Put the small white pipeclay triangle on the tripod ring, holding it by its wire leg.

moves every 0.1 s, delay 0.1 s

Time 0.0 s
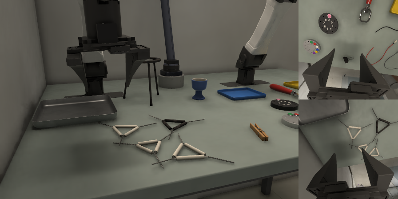C517 R476526361500600502596499528075 L616528403499600501596501529075

hold
R504502496500500501500
R511505489500501502481
R523509478498501502500
R537515466497500502478
R546523460494500502500
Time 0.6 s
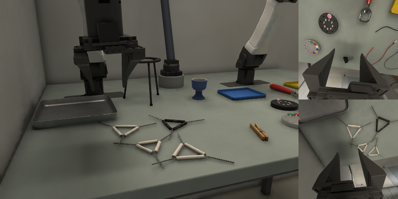C517 R479526357500600500596500529044 L616528403499600501596501529075

R550530457492500502487
R545537462492500502500
R536544468
R525545475495501502500
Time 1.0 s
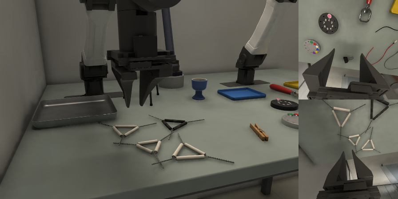C517 R492532348500600494595502531022 L616528403499600501596501529075

R516540481495502502500
R511529484495501502500
R507520488495501501500
hold
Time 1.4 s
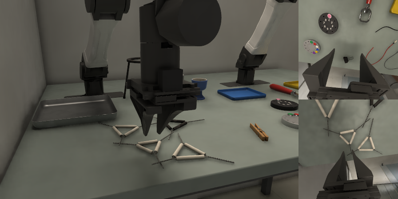C517 R498542343499600491595504531022 L616528403499600501596501529075

R504514496
hold
hold
hold
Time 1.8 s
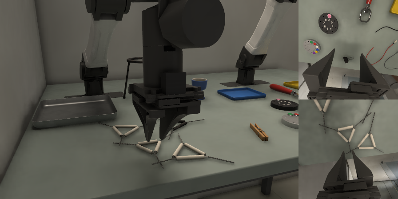C517 R499543341499599487595505531022 L616528403499600501596501529075

R502513501
R505519501501501500500
R507527502502502498500
R507534502
R506535502
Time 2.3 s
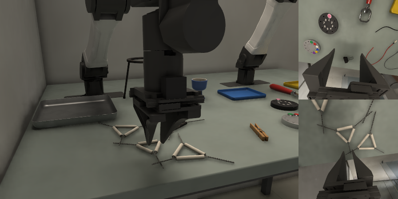C517 R499546341500599487595504530022 L616528403499600501596501529075

R506532500501501498500
R505528500501501498500
hold
R504517499
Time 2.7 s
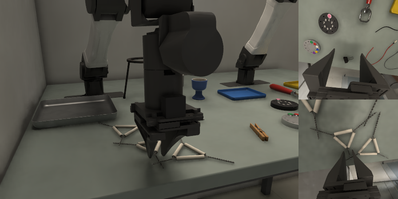C517 R500552341501599488596503529022 L616528403499600501596501529075

hold
R503513501502501499478
hold
hold
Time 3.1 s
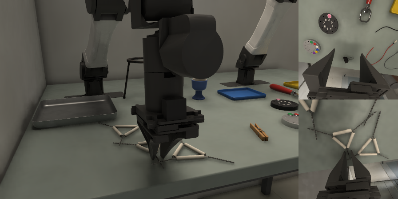C517 R500552341501599487596502529004 L616528403499600501596501529075

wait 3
R495510496502500500500
R488506491503499500500
R483503486
R480497482502499499500
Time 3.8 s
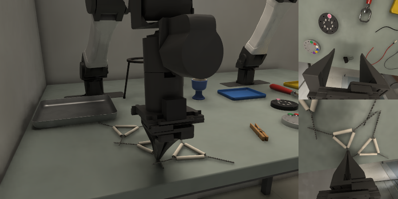C517 R500552340502599487596502529001 L616528403499600501596501529075

R484480487500499499500
R493462497499499499500
R501452514500499499500
R504447532
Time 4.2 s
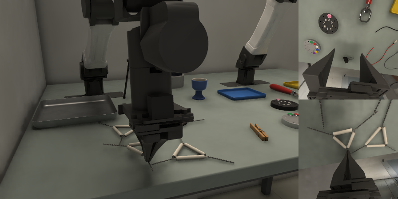C517 R495547335503599486596502529001 L616528403499600501596501529075

R503444550501500500500
R504442563501500501500
R505444568
R505451569500500501500
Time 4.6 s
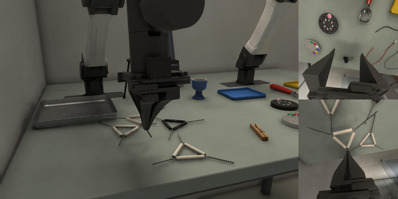C517 R496534347503599487595502530001 L616528403499600501596501529075

R504457570
R503461573
R503464574
R502469577500502501500
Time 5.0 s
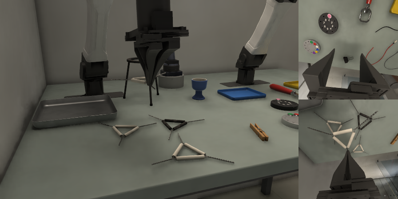C517 R497521366503599486595502532001 L616528403499600501596501529075

R500477579500502500500
R498486581
R496493581
R495498578501503501500
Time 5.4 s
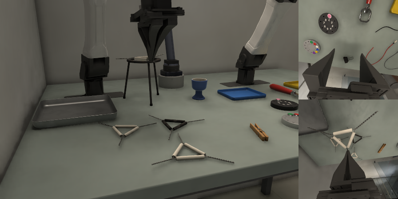C517 R498514390504599486594501534001 L616528403499600501596501529075

R494501574
R493501568500504501500
R493501555
R494501542
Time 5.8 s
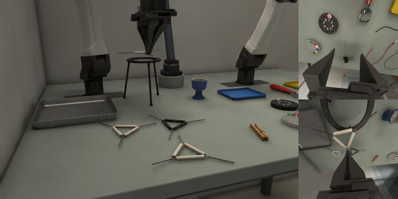C517 R497514409505599487593500536001 L616528403499600501596501529075

R494501528
R495502517
R495502510
hold
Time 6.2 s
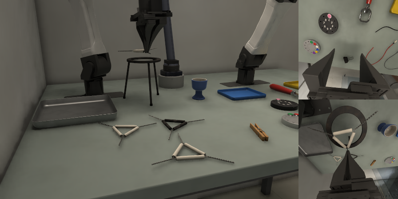C517 R496514420505599487594500535001 L616528403499600501596501529075

R496501505
hold
hold
R500505503500501498500
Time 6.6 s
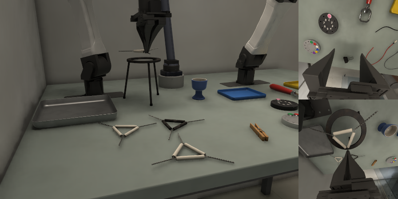C517 R496514421504599486595500533001 L616528403499600501596501529075

R504509503501500496500
R506513503
R508515503501500495500
R508512502
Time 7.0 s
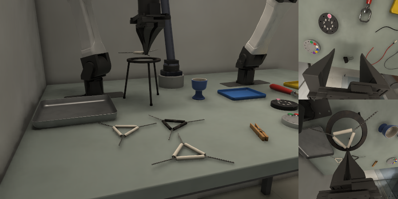C517 R496517422505599487595500532001 L616528403499600501596501529075

R506509501
R505505501
R504503501
R503502501
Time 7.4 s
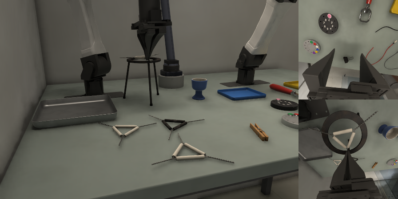C517 R497519422506599488595498532001 L616528403499600501596501529075

hold
hold
R500500500500500500500
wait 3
R500500500500500500527
hold
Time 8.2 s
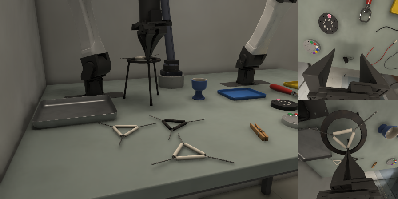C517 R497519421507599488595498532001 L616528403499600501596501529075

hold
hold
R496498501
R497489502501500503500
R495480499502500503500
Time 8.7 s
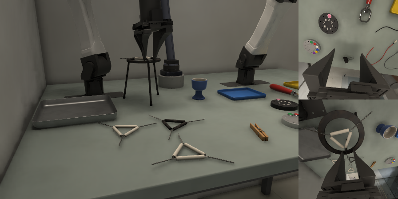C517 R498519421508599488595496532028 L616528403499600501596501529075

R490469490502499503500
R483467477502499502500
R471474465
R464484458
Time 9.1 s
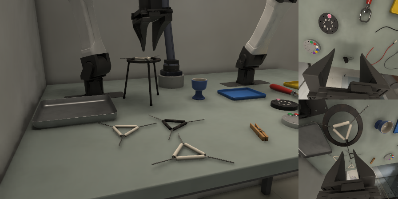C517 R496511417508599487595496530028 L616528403499600501596501529075

R462490457503495502500
R467493461
R475494467
R483495476
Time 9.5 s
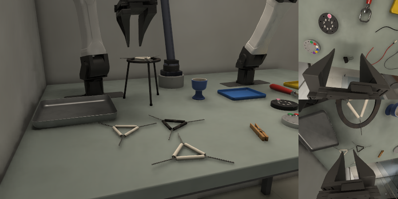C517 R485508402506599488596498527028 L616528403499600501596501529075

R491497486
hold
hold
hold
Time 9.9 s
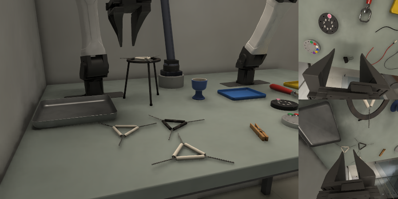C517 R483508398506599489595498532028 L616528403499600501596501529075

hold
hold
hold
hold
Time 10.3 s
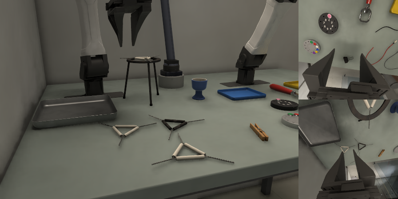C517 R483508398506599489594498533028 L616528403499600501596501529075

hold
hold
hold
hold
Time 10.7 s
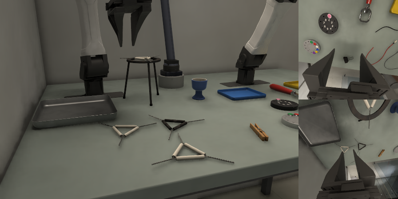C517 R483508398506599489594498533028 L616528403499600501596501529075

done
